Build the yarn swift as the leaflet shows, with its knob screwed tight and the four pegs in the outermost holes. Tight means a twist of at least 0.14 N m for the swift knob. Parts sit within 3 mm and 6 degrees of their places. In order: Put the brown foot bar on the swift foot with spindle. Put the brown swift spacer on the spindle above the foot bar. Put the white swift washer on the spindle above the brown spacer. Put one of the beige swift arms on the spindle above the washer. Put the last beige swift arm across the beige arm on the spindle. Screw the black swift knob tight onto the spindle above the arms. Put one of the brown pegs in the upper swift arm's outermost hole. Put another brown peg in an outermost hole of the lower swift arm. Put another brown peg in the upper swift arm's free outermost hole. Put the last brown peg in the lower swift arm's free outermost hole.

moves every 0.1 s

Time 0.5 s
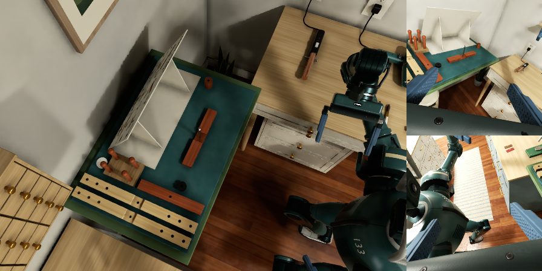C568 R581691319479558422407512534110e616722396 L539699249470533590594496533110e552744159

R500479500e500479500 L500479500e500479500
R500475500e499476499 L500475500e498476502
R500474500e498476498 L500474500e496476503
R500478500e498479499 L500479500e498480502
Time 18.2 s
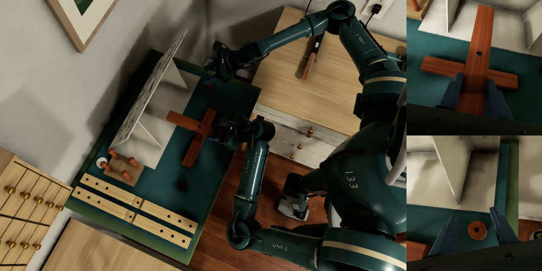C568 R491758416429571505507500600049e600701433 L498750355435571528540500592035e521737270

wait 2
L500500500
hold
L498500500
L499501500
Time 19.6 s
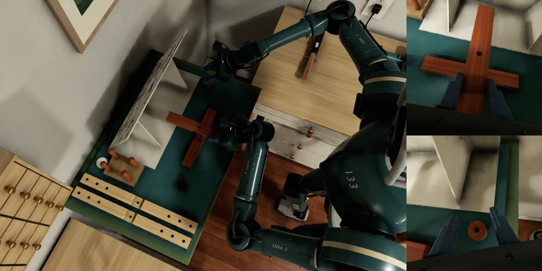C568 R491758416429571505507500600049e600701433 L498750354435571528540500592035e521737270

L498500502
hold
L499500500
L501500499
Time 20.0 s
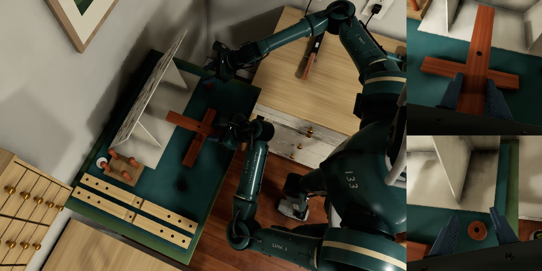C568 R491758416429571505507500600049e600701433 L497750355435571528540500592035e521737270

hold
hold
hold
L500501500
L501503500
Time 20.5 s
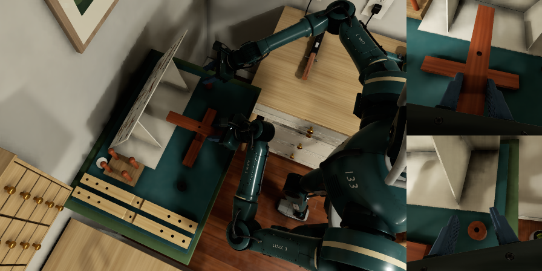C568 R491757416429571505507500600049e600701433 L498751355435571528540500592035e521737270

L500505500
L500506500
L500506500
L500506500
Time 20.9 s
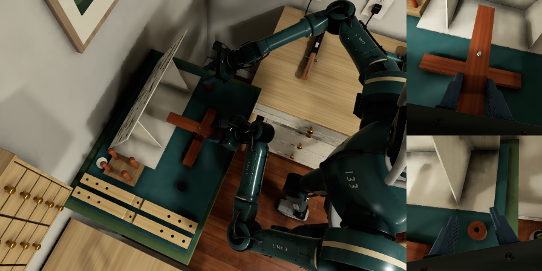C568 R491757416429571505507500600049e600701433 L498753355435571528540500592035e522738269

L500506500
L500500500500500500500
hold
hold
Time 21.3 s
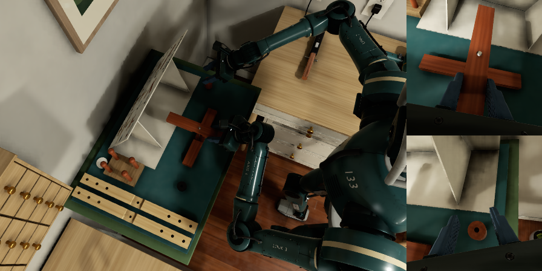C568 R491758416429571505507500600049e600701433 L497753355435570528540500592035e522738269

hold
hold
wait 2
L499500500500500499500
L498500501
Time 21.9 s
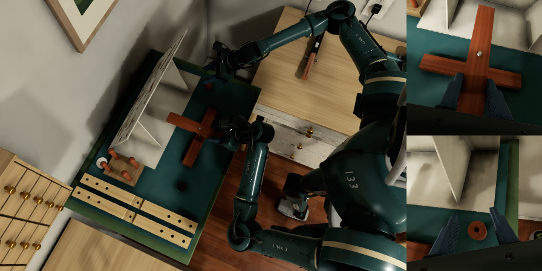C568 R491757416429571505507500600049e600701433 L498753355435571528540500592035e522738269

L500501499
L503501498
L502501500
L500500503
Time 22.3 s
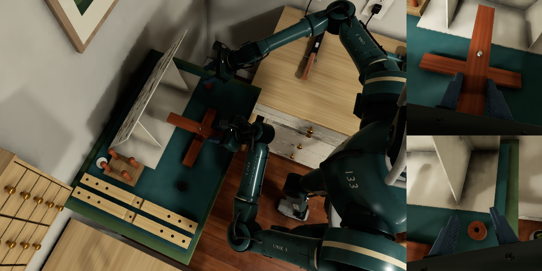C568 R491757416429571505507500600049e600701433 L498753354435570528540500592035e522738269

L499500501
L498499498
L500500498
L503500501
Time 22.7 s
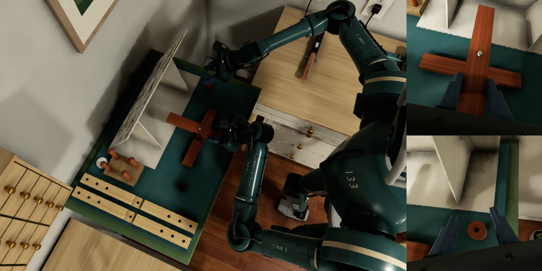C568 R491757416429571505507500600049e600701433 L498753354435571528540500592035e522738269

L501501502
L497501501
hold
L500500499
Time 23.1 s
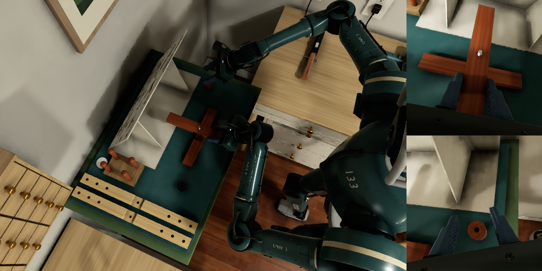C568 R491757416429571505507500600049e600701433 L497754355435571528540500592035e522738269

hold
hold
hold
L500501500
L500503500
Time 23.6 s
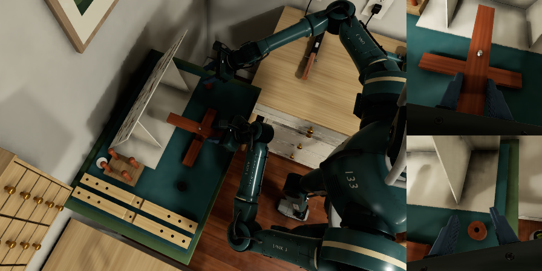C568 R491757416429571505507500600049e600701433 L498754355435571528540500592035e522738269

L500505500
L500506500
L500506500
L500506500
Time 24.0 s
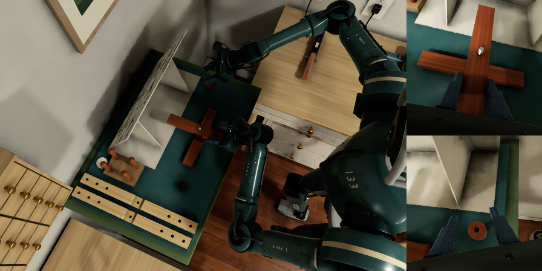C568 R491757416429571505507500600049e600701433 L498756355435571528540500592035e522739268

L500505500
L500505500
L500506500
L500506500
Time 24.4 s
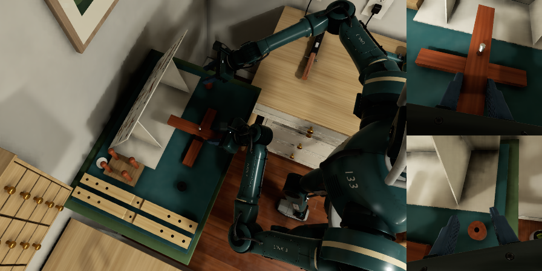C568 R491757416429571505507500600049e600701433 L498759355435571528540500592035e523740268

L500506500
L500506500
L500506500
L500506500
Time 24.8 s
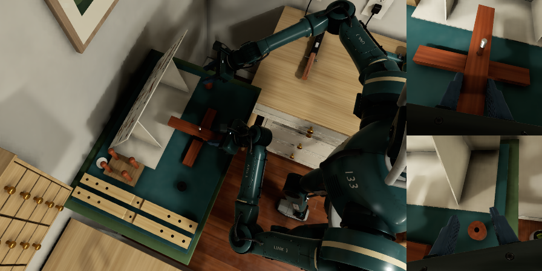C568 R491757416429571505507500600049e600701433 L498761355435571528540500592035e523741267

L500505500
L500505500
L500505500500501501500
L500506500
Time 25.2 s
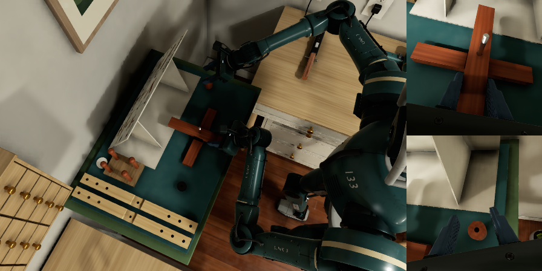C568 R491757416429571505507500600049e600701433 L498764355435571528540500592035e524742267

L500506500
L500506500
L500506500
L500506500
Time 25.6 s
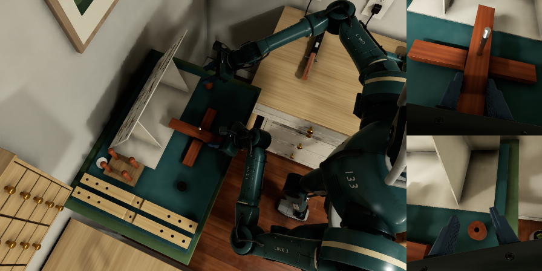C568 R491757416429571505507500600049e600701433 L498766355435570528540500591035e524742266

L500506500
L500505500
L500505500
L500505500
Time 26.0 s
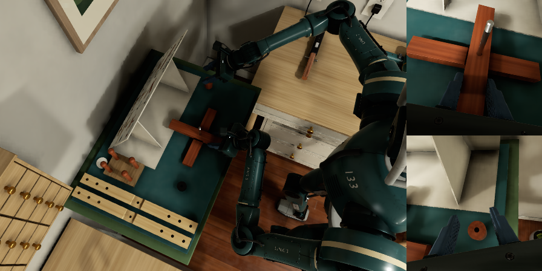C568 R491757416429571505507500600049e600701433 L498769355435571528540500592035e525743266

L500505500
hold
hold
hold
